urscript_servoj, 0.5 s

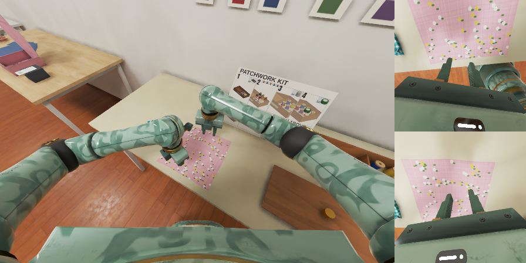R joints 65 11 -68 78 95 -121 114, 508 -50 100, 3 -4 -100, -24 -97 3, 38. L joints 59 28 -76 117 96 -121 73, 373 82 99, 7 -2 -100, -76 -64 -4, 38. Torso joints 346. Base. Head 1 53. Camera 138 1 594, 60 1 -80, 1 -100 0
servoj([1.1274, 0.1928, -1.1798, 1.3647, 1.6522, -2.1144, 1.9833]) # right
rq_move(168) # right
servoj([1.0239, 0.4971, -1.3236, 2.0440, 1.6753, -2.1178, 1.2709]) # left
rq_move(167) # left
set_torso([0.346])
set_base([0.000, 0.000, 0.0000])
set_head([0.0115, 0.9211])

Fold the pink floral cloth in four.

servoj([1.1706, 0.0630, -1.1267, 1.0418, 1.5738, -1.9875, 1.9814]) # right
servoj([1.0777, 0.3998, -1.3621, 1.8990, 1.7344, -2.1005, 1.5853]) # left
set_head([0.0105, 0.9213])
